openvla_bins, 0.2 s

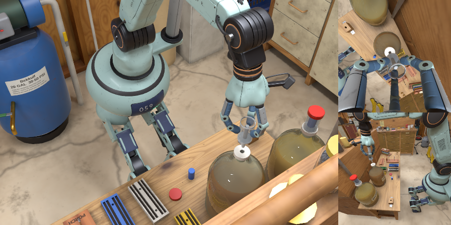R 182 34 915, 12 77 62, -46 60 -66, 29, tips 0 -21 145, 20 11 145, -20 11 145. Base. Camera 1094, -1 -66 -75

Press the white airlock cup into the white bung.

128 128 128 128 128 128 25 128 128 128 128 128 128 128 128 128 128 128 128
